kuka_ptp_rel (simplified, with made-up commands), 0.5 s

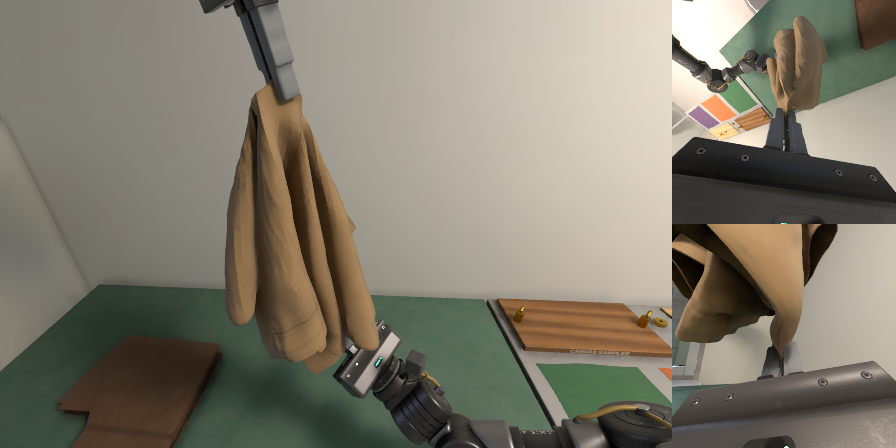R joints 58 21 -105 103 55 9 33, 502 65 317, 33 76 55, 77 -56 30, 3. L joints 167 6 -138 78 -40 81 -44, 456 93 661, 10 -24 -96, 68 72 -11, 4. Torso joints 722. Base. Head 6 29. Camera 141 9 685, 87 9 -48, 10 -99 0

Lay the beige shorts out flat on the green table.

R: PTP_REL {A1 2.22, A2 2.53, A3 -0.39, A4 2.53, A5 -2.55, A6 -1.32, A7 2.36}
R: GRIP(1.3)
L: PTP_REL {A1 -0.51, A2 1.87, A3 1.03, A4 1.28, A5 -1.27, A6 -0.99, A7 1.86}
L: GRIP(0.0)
